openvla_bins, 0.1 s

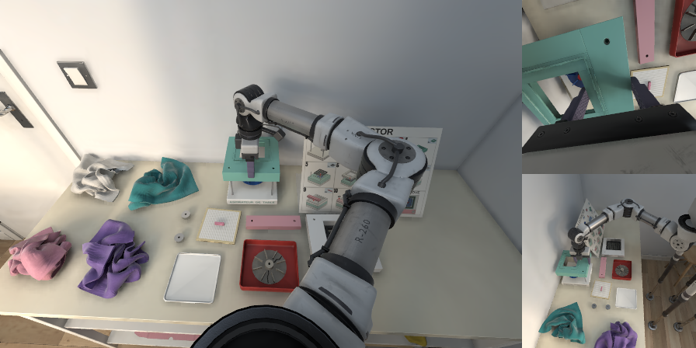R -30 -28 747, 0 71 71, -2 71 -71, 72. Base. Head 2 46. Camera 678, 0 -70 -72

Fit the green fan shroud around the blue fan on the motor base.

128 130 130 129 128 128 143 128 128 128 128 128
